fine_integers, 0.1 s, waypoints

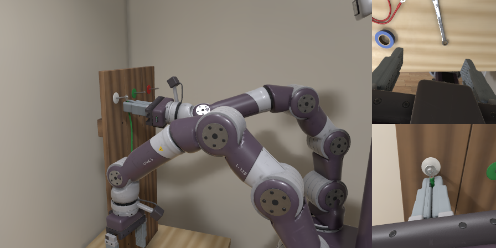R 573 105 1338, 97 22 10, 19 -95 24, 5. L 476 246 981, 0 0 -100, 0 -100 0, 94. Camera 11 756 1488, 48 -84 -23, -87 -50 0
57339,10515,133805,20450,4890,23167,547,47576,24570,98085,31403,0,-44,9400

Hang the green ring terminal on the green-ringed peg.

55782,10117,134110,20506,5060,23187,10,47553,24534,98102,31414,0,-19,9400
